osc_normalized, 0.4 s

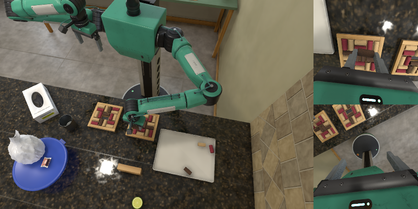R 355 -99 434, 0 0 -100, -10 -99 0, 110. L 563 208 116, 2 0 -100, 5 -100 0, 44. Base. Camera 886 453 1049, -47 -17 -87, -36 93 0

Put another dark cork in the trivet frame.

[0.000, -0.002, 0.000, 0.000, 0.000, 0.000, -1.00, -0.037, -0.583, -0.022, -0.004, 0.000, 0.077, 0.27, 0.000, 0.000, 0.000]
